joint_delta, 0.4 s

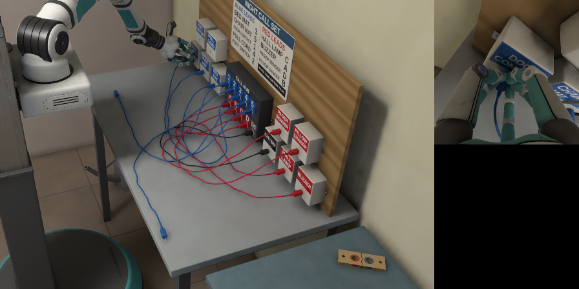R joints -47 74 71 79 -41 67, 687 444 68, 84 -5 -54, -22 -94 -26, 13, tips 0 -13 142, 8 -2 140, 8 11 142, -4 17 145, -15 -11 145. Torso joints 791. Base. Camera -97 -1507 1201, 34 72 -60, 92 -40 5

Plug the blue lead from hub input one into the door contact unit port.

R488495527441447567533t500481503i521493505m511514503r486510501l478499500 B500500500
